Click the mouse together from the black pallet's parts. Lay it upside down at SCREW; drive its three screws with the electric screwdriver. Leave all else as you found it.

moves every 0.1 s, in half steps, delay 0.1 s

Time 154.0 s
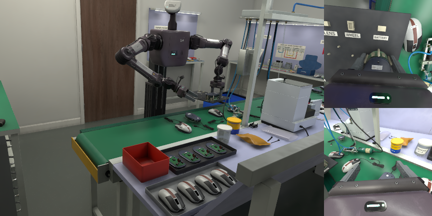C519 R566622667590538477475499403110e442557664 L617641752503600498570496429071e639540818

R464474400498510494500 L431494452505474504500
R465474401498510494500 L434492452506476506500
R466476403498510494500 L443492460504480507500
R466474403498510494500 L458492472503486508500e499498446
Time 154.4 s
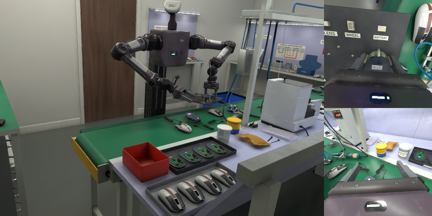C519 R559616644589534470468500405110e435551668 L604641741504600499583496445071e642542798

R470476417498510497500 L476494485502494506500
R478482440498506497500 L490494495502498506500
R487488465499504498500
L499492506504500509500
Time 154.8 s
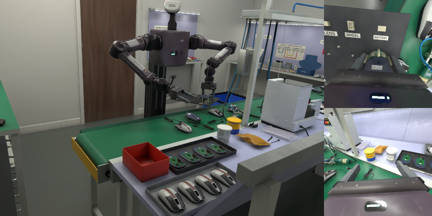C519 R553612627588531465463500407110e431548669 L599641738503600499586497449071e641543789

hold
L498494504503500508500
R499500503 L497494502
L497494502504500507500
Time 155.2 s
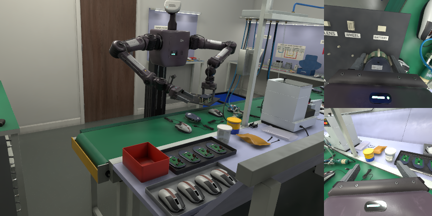C519 R553612626588531464462500407110e431547669 L600641738502600499586498449071e641543790

hold
hold
hold
L496492505503500508500
R500498504 L497494507
